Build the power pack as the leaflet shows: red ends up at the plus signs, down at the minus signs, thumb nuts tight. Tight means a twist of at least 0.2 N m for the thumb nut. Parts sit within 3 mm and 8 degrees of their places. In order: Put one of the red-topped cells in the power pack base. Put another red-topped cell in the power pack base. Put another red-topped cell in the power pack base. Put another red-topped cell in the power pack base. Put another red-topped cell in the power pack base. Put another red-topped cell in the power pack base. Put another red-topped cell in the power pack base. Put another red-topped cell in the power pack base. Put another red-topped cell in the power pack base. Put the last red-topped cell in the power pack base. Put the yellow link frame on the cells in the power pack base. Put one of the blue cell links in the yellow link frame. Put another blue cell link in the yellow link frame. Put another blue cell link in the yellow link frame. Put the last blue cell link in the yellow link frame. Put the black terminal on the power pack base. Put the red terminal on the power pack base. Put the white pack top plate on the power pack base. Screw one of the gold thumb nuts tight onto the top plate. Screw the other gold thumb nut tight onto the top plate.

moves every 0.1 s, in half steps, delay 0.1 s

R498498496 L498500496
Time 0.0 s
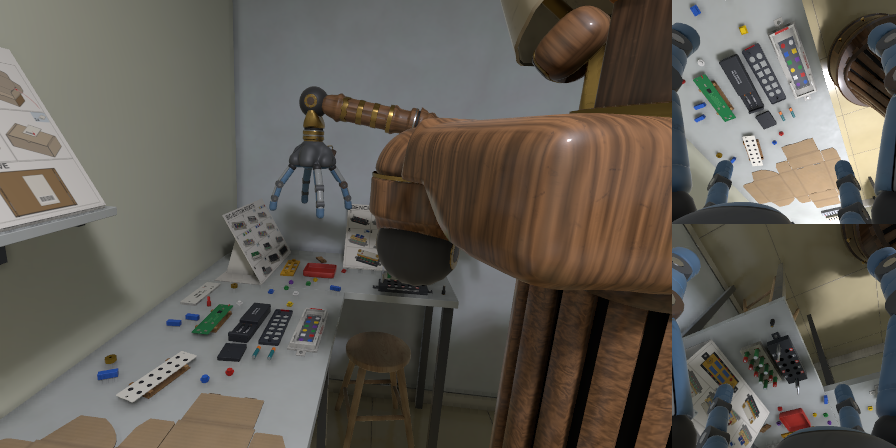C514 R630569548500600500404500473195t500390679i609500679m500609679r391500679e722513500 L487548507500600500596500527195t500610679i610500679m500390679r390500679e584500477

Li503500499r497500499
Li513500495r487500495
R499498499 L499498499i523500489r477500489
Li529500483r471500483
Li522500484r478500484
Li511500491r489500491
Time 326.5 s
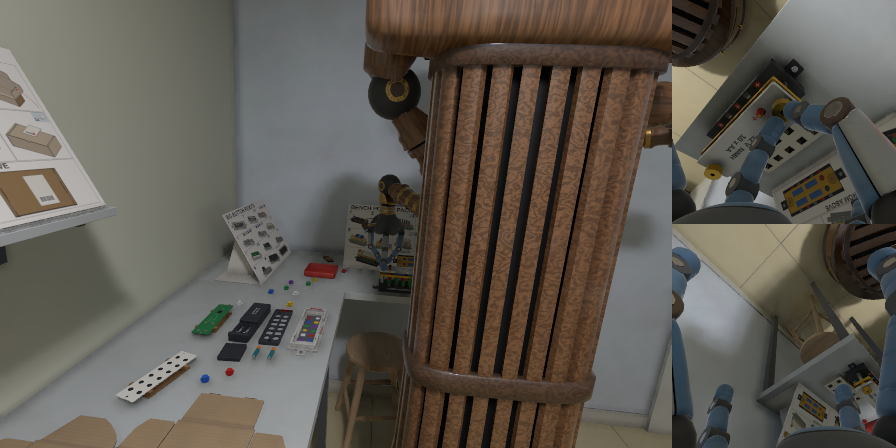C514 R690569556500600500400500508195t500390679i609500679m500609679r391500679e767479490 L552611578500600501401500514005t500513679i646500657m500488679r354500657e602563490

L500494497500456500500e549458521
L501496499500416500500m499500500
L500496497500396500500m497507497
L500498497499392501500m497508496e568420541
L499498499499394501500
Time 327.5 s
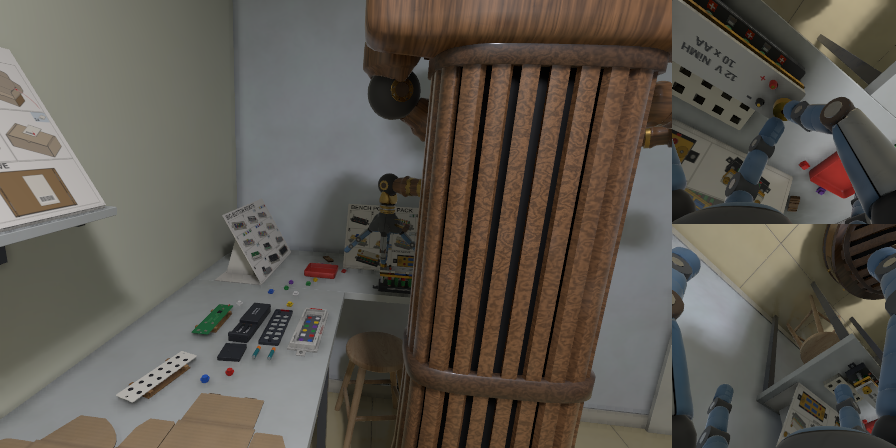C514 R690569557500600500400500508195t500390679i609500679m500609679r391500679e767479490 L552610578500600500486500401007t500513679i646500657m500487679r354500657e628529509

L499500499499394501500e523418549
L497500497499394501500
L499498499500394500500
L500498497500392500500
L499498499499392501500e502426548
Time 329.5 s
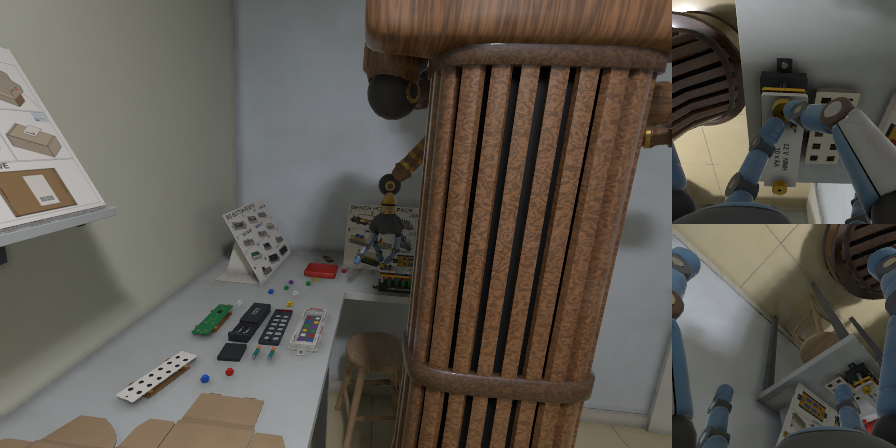C514 R690569557500600500400500508195t500390679i609500679m500609679r391500679e767479490 L552610578500600500428500569007t500513679i646500657m500487679r354500657e611456562

L497508497500544500500
L496508499500590500500e541552467
L496508499500608500500
L496508499500610500500
L496508499501610501500m503497502
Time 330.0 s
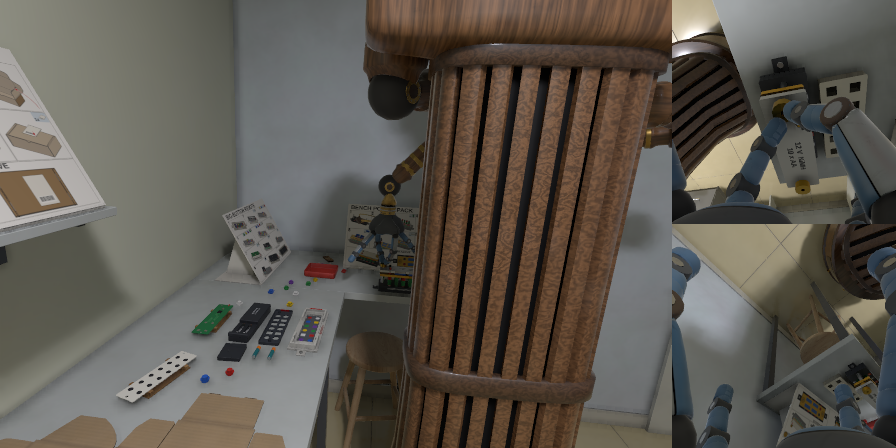C514 R690569556500600500400500508195t500390679i609500679m500609679r391500679e767479490 L552611578500600500464500593004t500513679i646500657m498489677r354500657e617463558

L496506499501612501500
L497506500503612500500m504496503
L497508500501610499500
L497508500501610499500m505495503e525568452
L497508500501610499500
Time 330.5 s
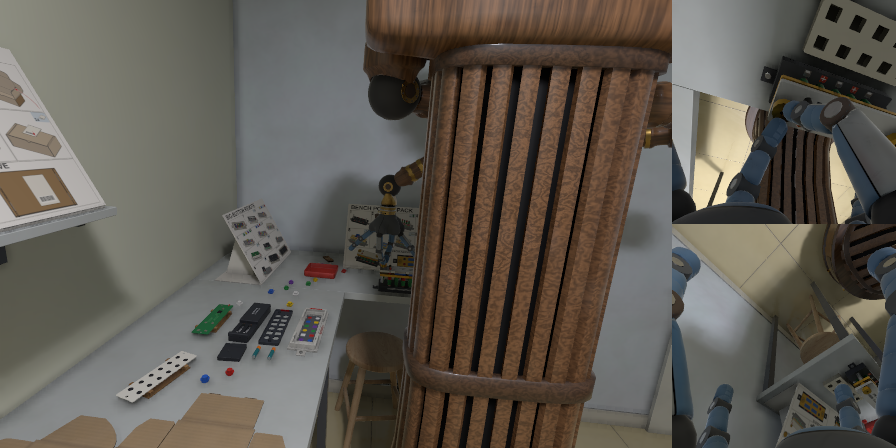C514 R690569556500600500400500508195t500390679i609500679m500609679r391500679e766479490 L552611578500600499562501579004t500513679i646500657m498489678r354500657e629480543

L497508503501610499500m505494504
L499508501501610499500m506494504
L500508500501610499500m506493504
L500508500501612499500m506492504e505574447
L500508500501612499500m506491504e498576449
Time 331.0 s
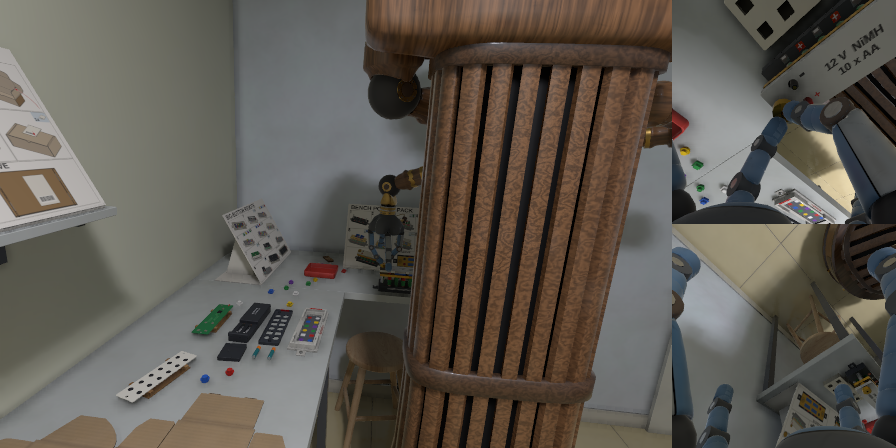C514 R690569556500600500400500508195t500390679i609500679m500609679r391500679e766479490 L552611578499600500599501488003t500513679i646500657m499490678r354500657e634499529

L501508501500610497500m506491505
L501508501500610497500
L500508500500610497500m507490505
L501508499499610499500
L501508499499612499500m506489505e471580449
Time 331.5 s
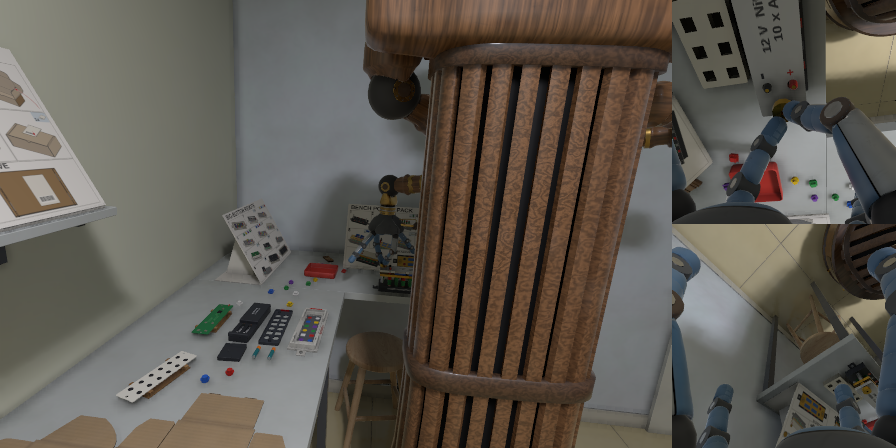C514 R690569556500600500400500508195t500390679i609500679m500609679r391500679e766479490 L551611578499600500541501409003t500513679i646500657m500490678r354500657e632520515

L501508499500612497500m506488506
L501508499500610497500
L503508497499610499500m506488506
L503508497497610497500m506487506e446580456
L503508497497612497500m506487506e439576460
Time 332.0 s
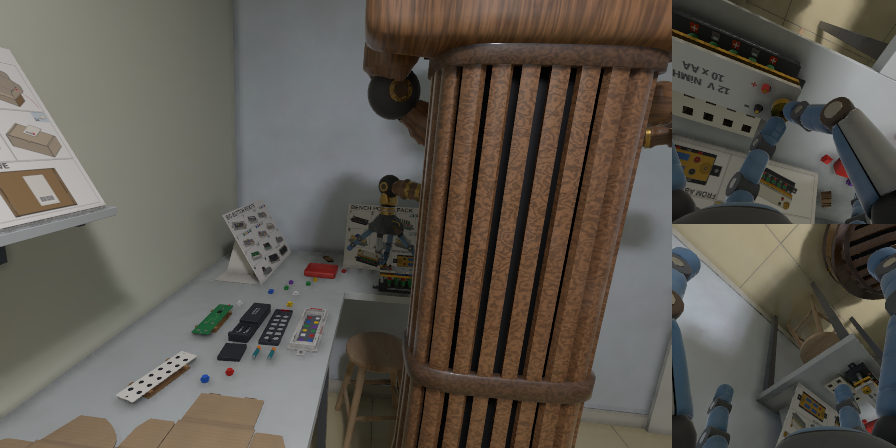C514 R690569556500600500400500508195t500390679i609500679m500609679r391500679e766479490 L552611578499600501443500418004t500513679i646500657m500489678r354500657e622542500

L501510496499612499500e430578458
L501510496499610499500m506486506e422576458
L500508497499602499500e419568467
L498508496497566500500m505485507e447542481
hold
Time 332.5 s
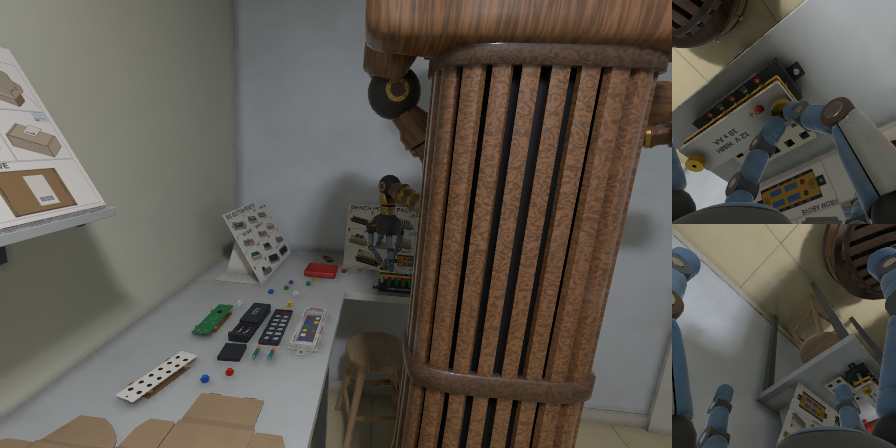C514 R690568556500600500400500508195t500390679i609500679m500609679r391500679e767479490 L552611579500600501400500504004t500513679i646500657m501489678r354500657e603562490

hold
R499498499 L500510494499502499500m505485506
Lm505485507
hold
L498506496m505484507
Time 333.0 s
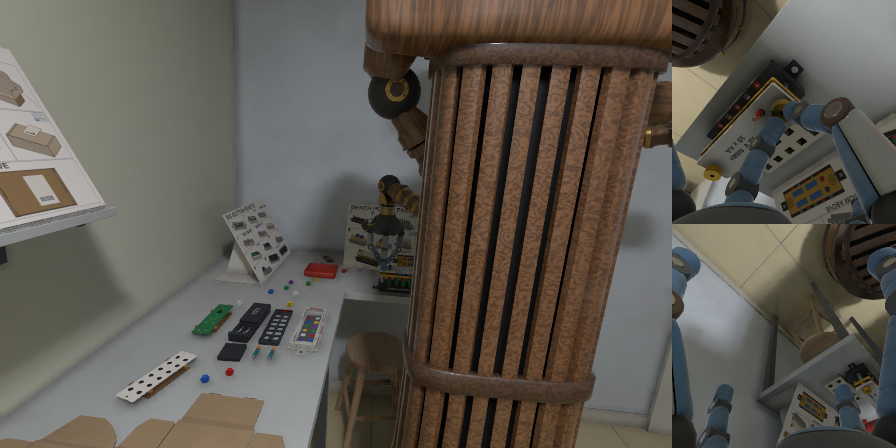C514 R690569557500600500400500508195t500390679i609500679m500609679r391500679e767479490 L552611578500600500401500514004t500513679i646500657m500489678r354500657e600564489

L498500496m505484507e509494502
L501494496500494500500m505484507e523482507
L501494496500456500500e550460519
L500498497499416501500m499500500
L501498499499396501500m496511495
